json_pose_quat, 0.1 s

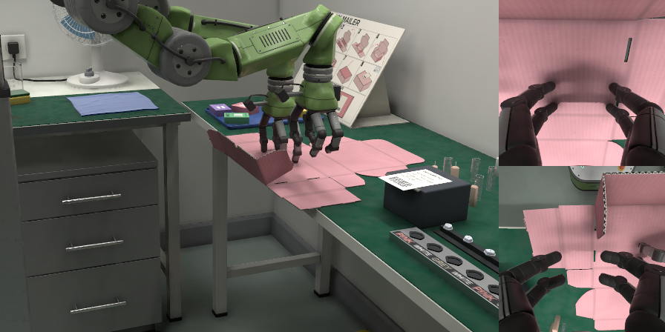R 527 -142 834, -1 1 -100, -2 100 1, 52, tips 18 -35 135, 18 33 133, -18 32 132, -18 -33 132. L 537 47 770, 1 0 -100, 0 100 0, 80, tips 18 48 147, 18 -48 146, -18 -47 146, -18 48 146. Base. Camera -136 -1403 1281, 36 87 -32, 93 -38 2
{"right": {"position": [0.527, -0.142, 0.834], "rotation": [0.005, 0.012, -1.000, -0.007], "gripper": 0.052, "thumb": [0.018, -0.035, 0.135], "index": [0.018, 0.033, 0.133], "middle": [-0.018, 0.032, 0.132], "ring": [-0.018, -0.033, 0.132]}, "left": {"position": [0.537, 0.047, 0.770], "rotation": [0.006, -0.002, 1.000, -0.002], "gripper": 0.080, "thumb": [0.018, 0.048, 0.147], "index": [0.018, -0.048, 0.146], "middle": [-0.018, -0.047, 0.146], "ring": [-0.018, 0.048, 0.146]}, "base": [0.000, 0.000, 0.000]}

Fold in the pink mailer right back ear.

{"right": {"position": [0.570, -0.154, 0.811], "rotation": [0.004, 0.012, -1.000, -0.025], "gripper": 0.049, "thumb": [0.018, -0.033, 0.133], "index": [0.018, 0.032, 0.131], "middle": [-0.018, 0.032, 0.130], "ring": [-0.018, -0.032, 0.130]}, "left": {"position": [0.533, 0.049, 0.756], "rotation": [0.002, 0.000, 1.000, 0.000], "gripper": 0.081, "index": [0.018, -0.050, 0.147], "middle": [-0.018, -0.047, 0.147], "ring": [-0.018, 0.048, 0.147]}}
